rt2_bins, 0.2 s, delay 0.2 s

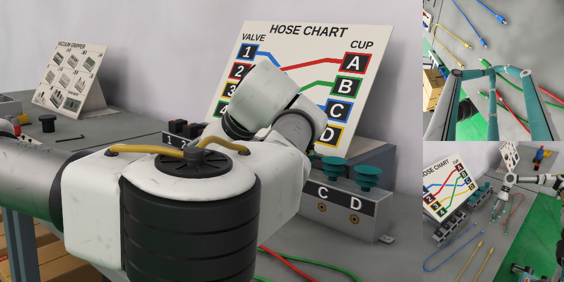R 515 -217 888, 6 64 -76, -6 -76 -65, 0, tips 0 -2 196, 6 1 200, -6 1 200. Base. Camera -21 -803 1230, 69 67 -29, 70 -71 1

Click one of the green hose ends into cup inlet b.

0 139 116 127 127 129 88 142 128 128 128 128 128 128 128 128 128 128 128 128
